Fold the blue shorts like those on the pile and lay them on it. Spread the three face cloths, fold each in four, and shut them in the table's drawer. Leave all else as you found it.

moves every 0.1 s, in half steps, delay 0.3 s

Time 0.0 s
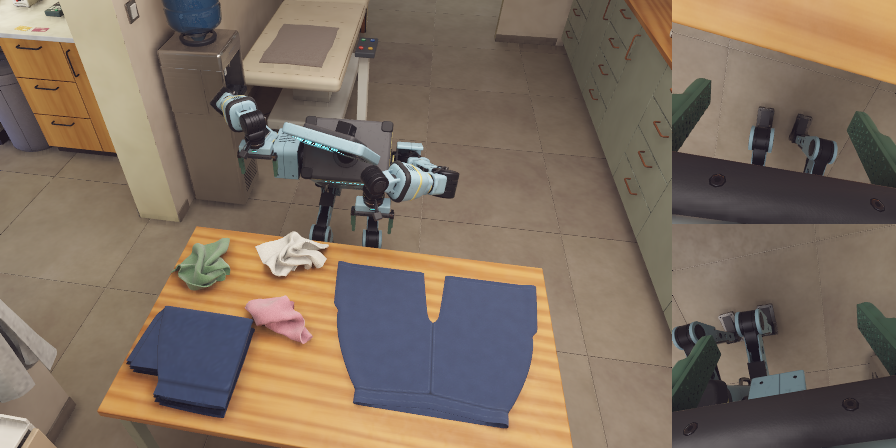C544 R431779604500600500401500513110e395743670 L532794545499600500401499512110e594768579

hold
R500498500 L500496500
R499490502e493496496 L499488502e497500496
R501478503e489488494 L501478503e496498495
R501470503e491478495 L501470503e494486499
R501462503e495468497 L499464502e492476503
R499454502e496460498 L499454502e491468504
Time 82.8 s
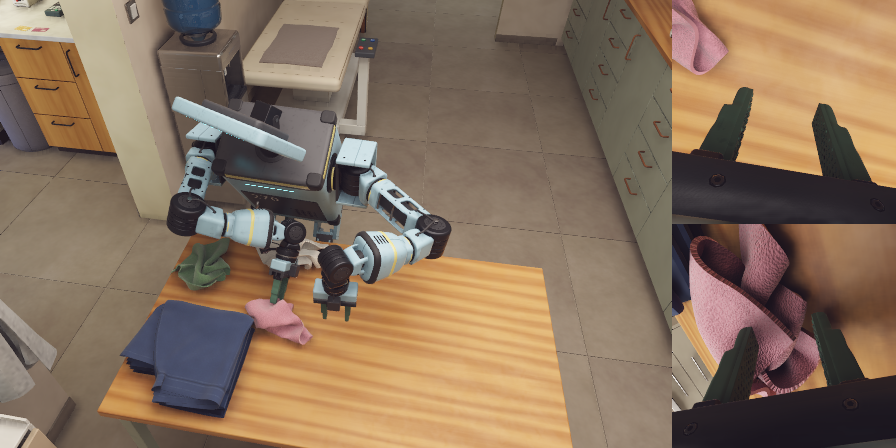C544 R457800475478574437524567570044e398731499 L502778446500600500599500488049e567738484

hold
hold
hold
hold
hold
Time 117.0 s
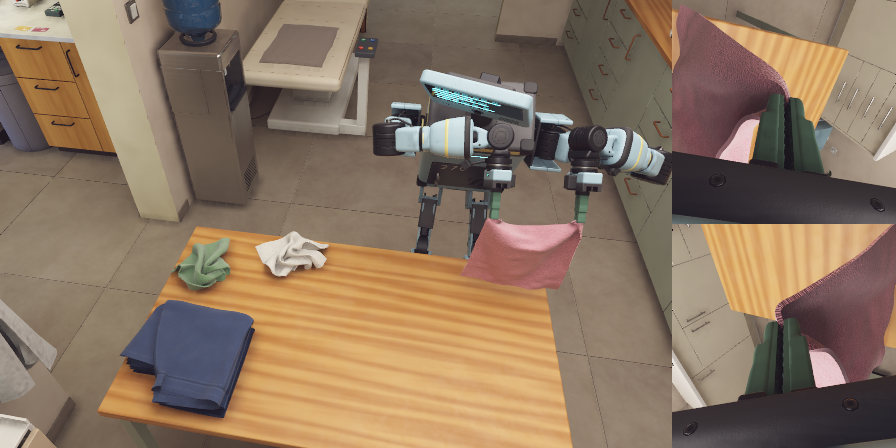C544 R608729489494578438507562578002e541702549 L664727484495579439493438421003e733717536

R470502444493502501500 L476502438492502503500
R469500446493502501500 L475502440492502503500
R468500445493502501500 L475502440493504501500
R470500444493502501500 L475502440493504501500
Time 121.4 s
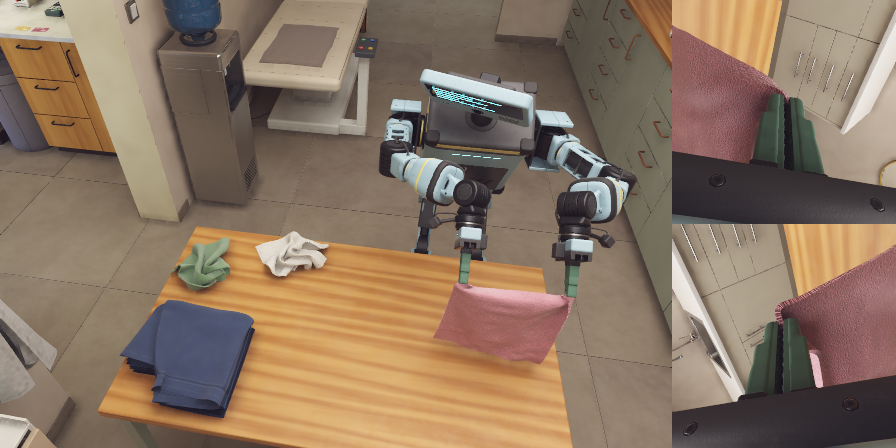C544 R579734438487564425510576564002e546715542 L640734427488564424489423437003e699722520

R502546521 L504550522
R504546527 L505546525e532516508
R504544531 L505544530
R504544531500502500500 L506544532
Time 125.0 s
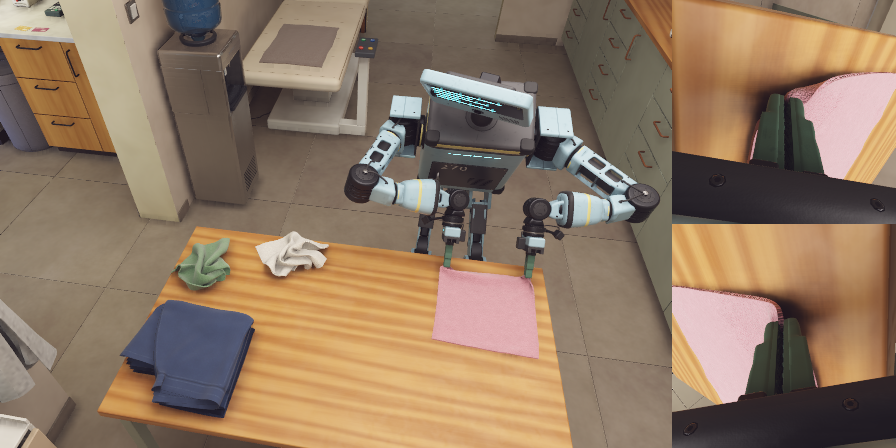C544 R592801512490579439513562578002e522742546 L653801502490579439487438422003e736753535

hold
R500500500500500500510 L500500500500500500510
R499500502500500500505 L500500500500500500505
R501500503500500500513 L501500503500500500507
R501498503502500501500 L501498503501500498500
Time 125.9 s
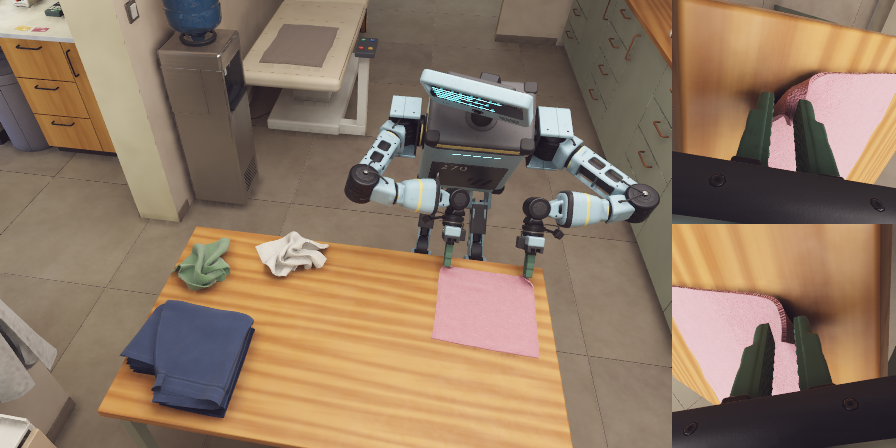C544 R592801513490579440513561578024e522742546 L654801503490579440487439422024e736753535

R498468504517500498505 L505466503517500498505
R496456503521498498500 L505456503521502495500e501458494
R495450504523496499500e486460509 L503450504522506493500
R495452506521488499500e487460511 L498452504520514492500
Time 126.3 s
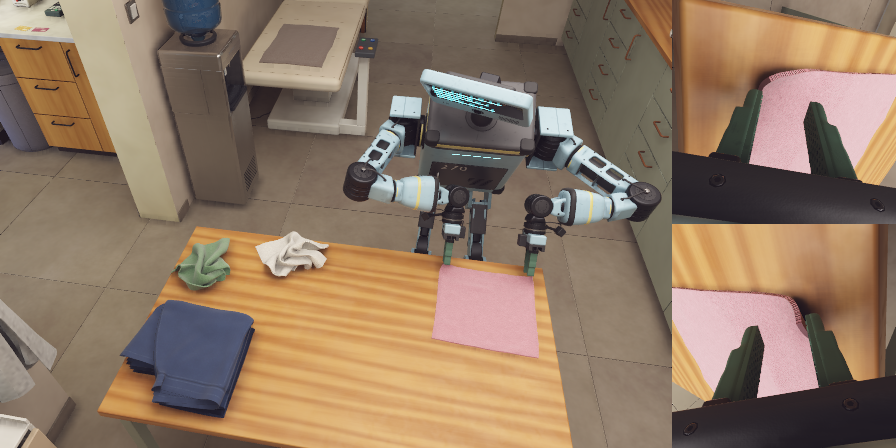C544 R591798514491582444514557581040e520741547 L654798503491583444486444419040e736751535

R495458504517482502504 L496460503516520490504
R492466503516480504500 L496466503514524489500
R489468503516478504500 L495466502514524489500
R488468505516478504500 L495466502514524489500
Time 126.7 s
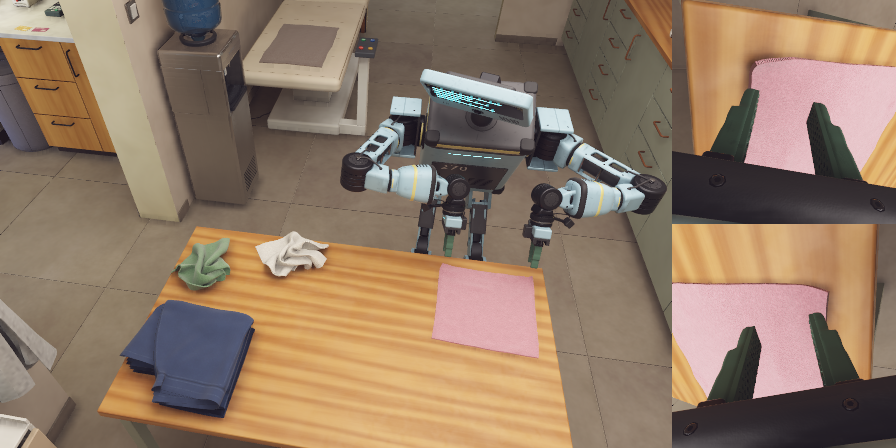C544 R590788515494590457509543590044e518733549 L655788504492590458477457413044e736742534

R486470506518480505504 L495468502514526489503
R484472505518480505500 L493472501514526489500
R482474504516478504500 L491476500514524489500
R479478505516478504500 L489478499514524489500
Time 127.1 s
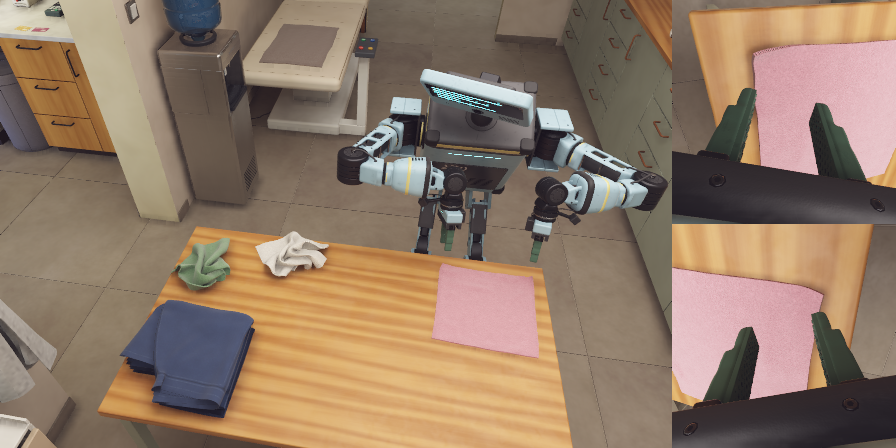C544 R588781516497595468493532595048e515729551 L654780504493595469458469415047e734737532

R479482505516480504500 L489480499514524489503
R485486503512484502500 L489486499512518490500
R489492503508488502503 L493492501508512493500
R492496503505494503500 L497498501504508497500
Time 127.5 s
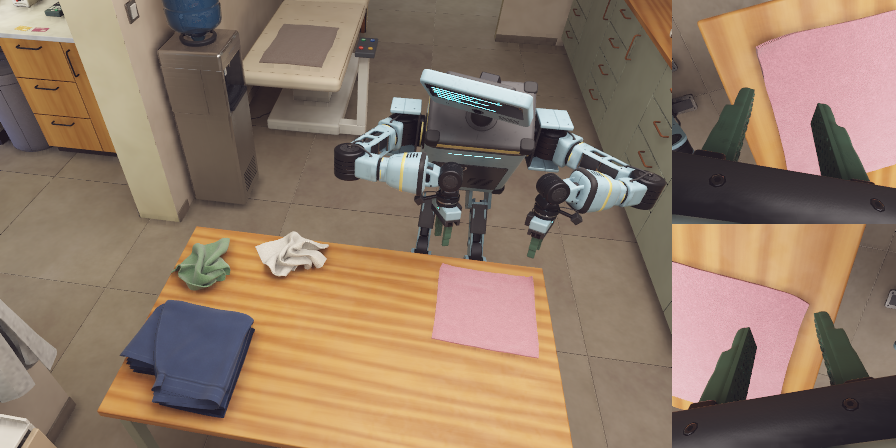C544 R584775517498598480476519595048e512726553 L652775504495598481440482422050e729734530

hold
R500500500500500500500
hold
hold
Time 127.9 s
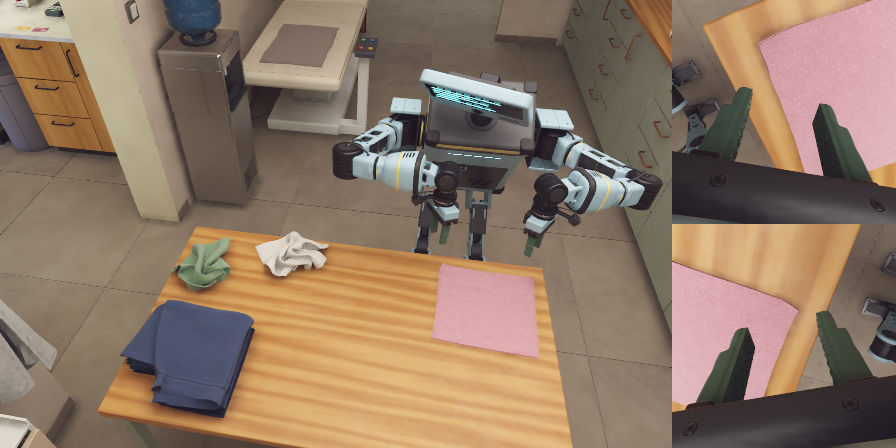C544 R581773518498599486469513594051e511726554 L650773504498599486433489427050e725732527

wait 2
B500499500
B500496501
R500500500 B499493502
B499490503
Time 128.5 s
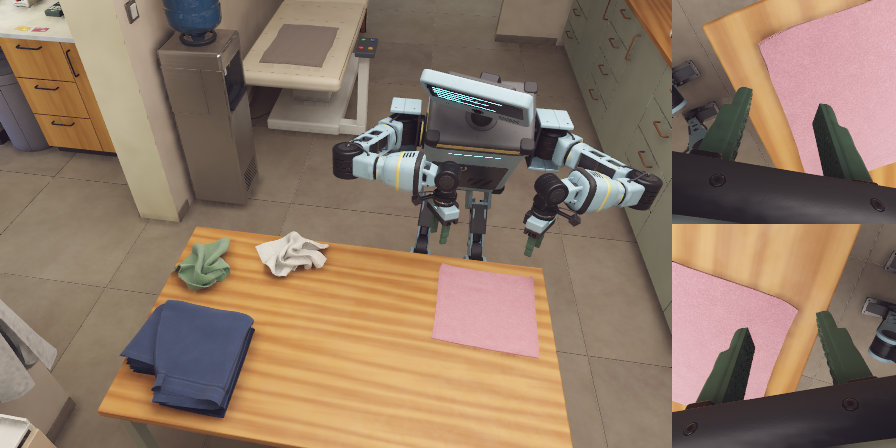C544 R581773518498599486469513594051e511726554 L650774504498599486433488427050e725733528

B499487504
B499485505
B498482506
B498480506
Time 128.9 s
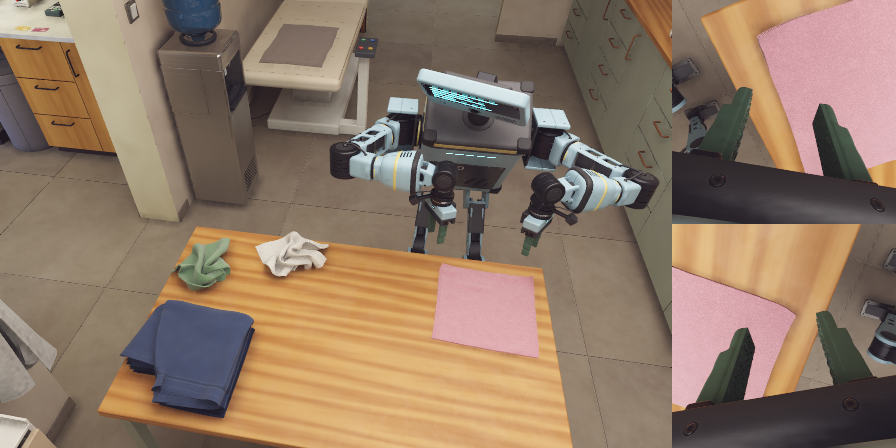C544 R579773518498599486468513594051e509726554 L648774505498599486433488426050e723733529

B498477507
B498475507
L498500499 B498473508
B498471509
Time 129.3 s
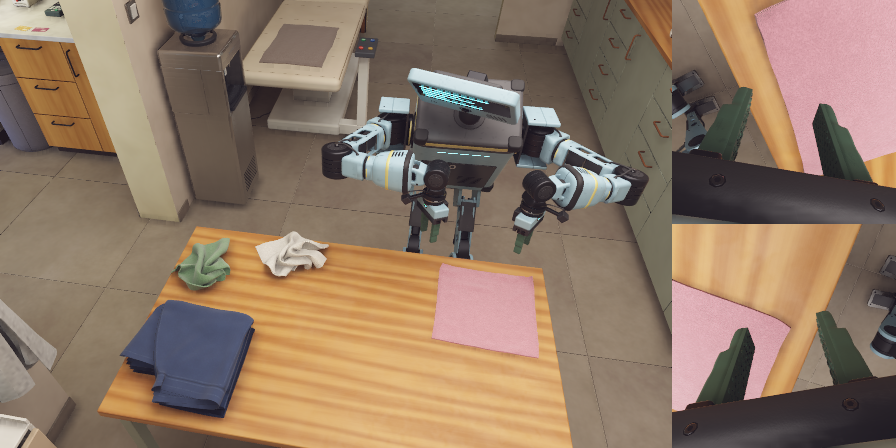C544 R573773519499599486467513593051e503726554 L642774508498599486435488425050e717733532

B498469510
B497467510
B497466510
B497465510
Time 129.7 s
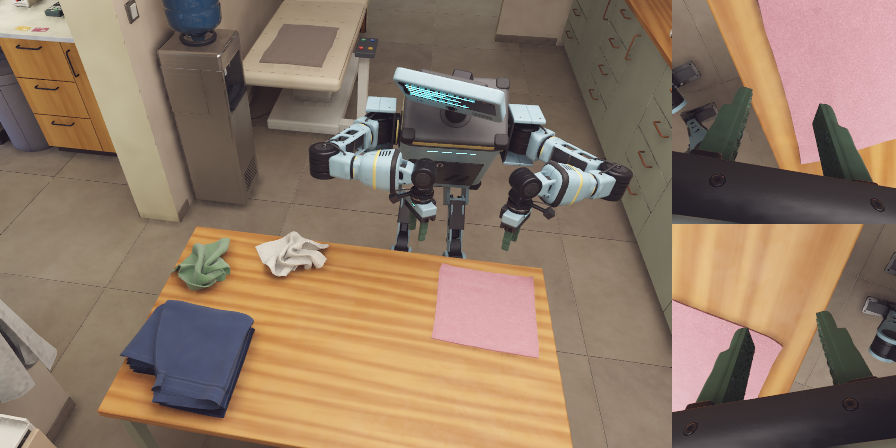C544 R564773521499599486464513592051e493726554 L633774511498599486437488423050e708733538

B497464511
B497462512
B497461512
B497461511
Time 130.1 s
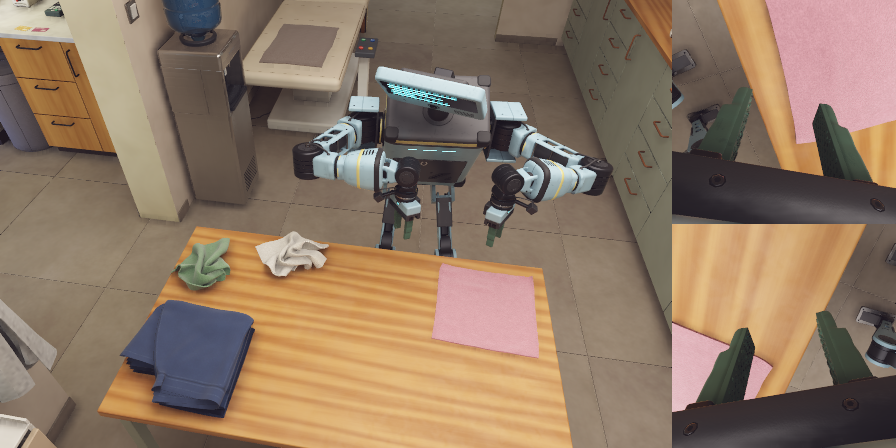C544 R552773523499599486461513591051e481726553 L622774515499599486439488421050e696733544

B497461512
B497461512
B497461512
B497461512
